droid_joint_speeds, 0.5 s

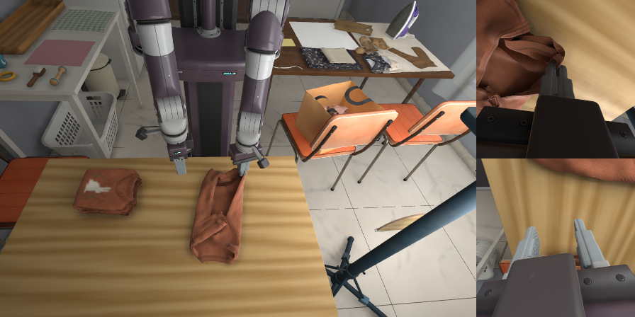R joints -15 33 30 96 0 19 -85, 421 -92 906, 1 0 -100, 98 18 1, 50. L joints -13 28 58 77 0 15 -150, 411 111 848, 4 -1 -100, -30 95 -2, 3. Torso joints 778. Base. Camera 900 8 1528, -62 11 -78, 7 99 8

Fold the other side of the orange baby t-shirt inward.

[-0.13, 0.02, 0.05, 0.12, 0.09, -0.28, -0.06, 0.49, 0.01, -0.33, 0.41, 0.15, -0.09, -0.71, 0.13, 0.99, -0.007, 0.000, 0.000, 0.000]
